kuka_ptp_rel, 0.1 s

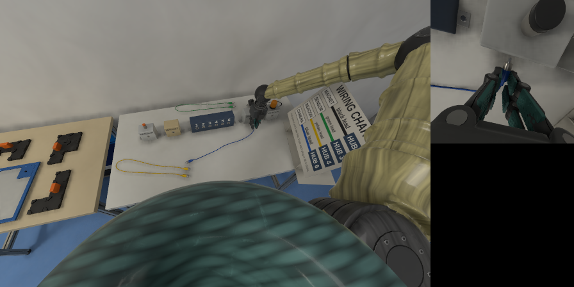R joints 110 54 34 106 -88 -49 -133, 671 -396 52, 1 0 -100, -2 -100 0, 12. Torso joints 822. Base. Head -14 57. Camera 119 -18 797, 53 -13 -84, -24 -97 0

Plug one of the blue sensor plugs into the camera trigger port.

PTP_REL {A1 -0.16, A2 -0.20, A3 0.11, A4 -0.44, A5 0.33, A6 0.02, A7 -0.33}
GRIP(0.0)
